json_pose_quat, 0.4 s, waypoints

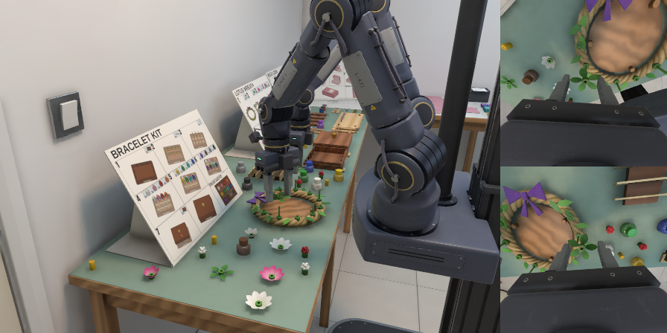R 367 -82 100, 0 0 -100, 1 -100 0, 51. L 365 123 96, -8 9 -99, -58 -81 -3, 51. Base. Camera 111 1046 549, 32 -88 -36, -94 -34 -1
{"right": {"position": [0.367, -0.082, 0.100], "rotation": [0.000, -1.000, -0.003, 0.000], "gripper": 0.051}, "left": {"position": [0.365, 0.123, 0.096], "rotation": [0.030, -0.950, 0.305, 0.054], "gripper": 0.051}, "base": [0.000, 0.000, 0.000]}

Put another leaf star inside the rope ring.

{"right": {"gripper": 0.049}, "left": {"position": [0.366, 0.122, 0.096], "rotation": [0.046, -0.948, 0.304, 0.079], "gripper": 0.050}}
